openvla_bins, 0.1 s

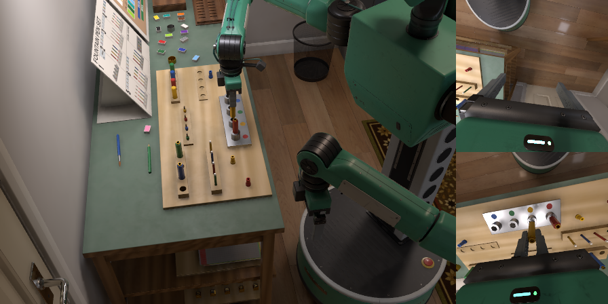R 14 -164 1641, 3 68 74, 13 73 -68, 15. L 193 147 1196, 4 68 73, 13 73 -68, 110. Base. Camera 1230, -4 -68 -73

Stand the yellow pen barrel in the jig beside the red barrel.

128 128 128 128 128 128 22 128 128 128 128 128 128 255 128 128 128
